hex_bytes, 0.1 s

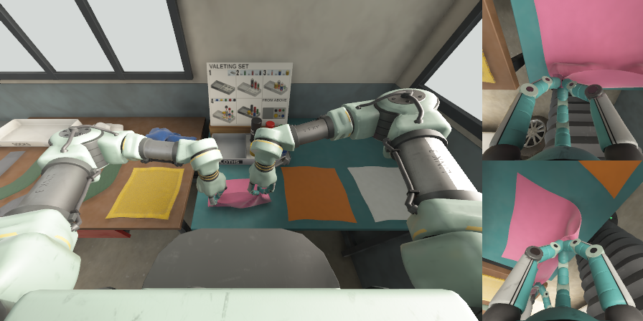R 70 531 300, 0 100 -1, 3 -1 -100, 0, tips 0 -4 147, 5 3 144, -10 7 147. L -96 546 278, 0 100 0, 86 0 52, 2, tips 0 7 147, 11 -6 147, -6 -4 146. Base. Head 0 50. Camera 650, 0 77 64, 100 0 0

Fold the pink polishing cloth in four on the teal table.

7FA792830800800800CFF80080080080080080080080080084D828826800800800CBB800800800800800800800800800800800800800800
